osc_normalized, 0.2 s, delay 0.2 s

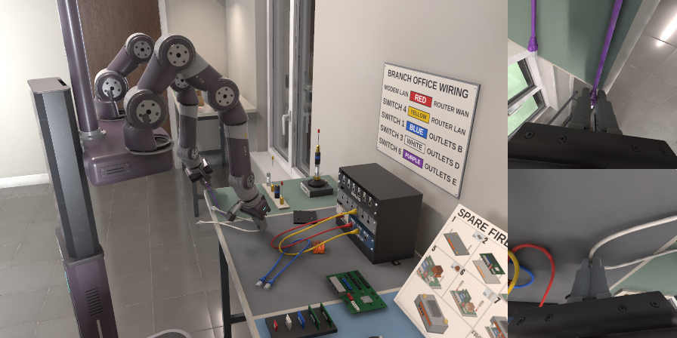R 403 -205 33, 39 13 -91, -30 95 0, 4. L 393 214 33, 45 32 -83, -89 22 -40, 12. Base. Camera -237 -1248 735, 47 80 -38, 86 -51 -2

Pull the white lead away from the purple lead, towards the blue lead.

[-0.119, -0.089, 0.003, -0.005, 0.008, -0.187, 1.00, 0.000, 0.000, 0.000, 0.000, 0.000, 0.000, 1.00, 0.000, 0.000, 0.000]
